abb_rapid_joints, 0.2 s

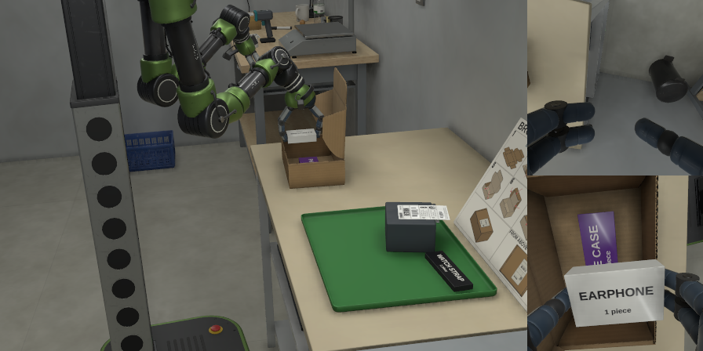R joints -44 7 100 -32 -82 -129, 455 58 940, 0 0 -100, -99 17 0, 80, tips 0 -47 145, 12 49 146, -12 50 147. L joints 27 -9 134 -26 -86 -116, 417 422 1044, 39 0 -92, -1 100 0, 35, tips 0 26 129, 12 -26 130, -12 -25 131. Torso joints 724. Base. Camera -58 -1780 1589, 19 91 -38, 97 -23 -5
T_ROB_R: MoveAbsJ [-43.8,6.9,100.4,-31.7,-81.9,-129.2], vmax, fine, tool0;
T_ROB_R: g_MoveTo 79.5;
T_ROB_R: Set_thumb [0.0,-47.1,145.0];
T_ROB_R: Set_index [11.5,49.5,146.5];
T_ROB_R: Set_middle [-11.5,49.6,146.5];
T_ROB_L: MoveAbsJ [27.4,-9.4,133.6,-26.0,-86.1,-115.9], vmax, fine, tool0;
T_ROB_L: g_MoveTo 34.7;
T_ROB_L: Set_thumb [0.0,26.1,129.0];
T_ROB_L: Set_index [11.5,-26.1,130.4];
T_ROB_L: Set_middle [-11.5,-25.3,130.7];
Set_torso [723.7];
Set_base [0.0,0.0,0.0];

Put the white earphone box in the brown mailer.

T_ROB_R: MoveAbsJ [-41.1,8.5,95.0,-30.6,-77.8,-129.6], vmax, fine, tool0;
T_ROB_R: g_MoveTo 64.6;
T_ROB_R: Set_thumb [0.0,-30.3,143.9];
T_ROB_R: Set_index [11.5,34.7,146.4];
T_ROB_R: Set_middle [-11.5,34.9,146.4];
T_ROB_L: g_MoveTo 35.2;
T_ROB_L: Set_thumb [0.0,25.7,129.0];
T_ROB_L: Set_index [11.5,-26.5,130.6];
T_ROB_L: Set_middle [-11.5,-25.5,130.8];
Set_base [0.0,-0.1,0.0];
